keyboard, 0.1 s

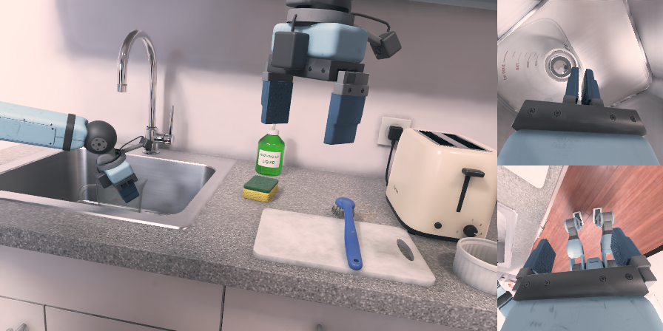R 72 66 416, 0 100 0, 59 0 -81, 94. L -269 368 877, 30 90 32, 63 7 -77, 9. Camera 1234, 3 29 96, 100 -10 0

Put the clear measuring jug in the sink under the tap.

L> z31
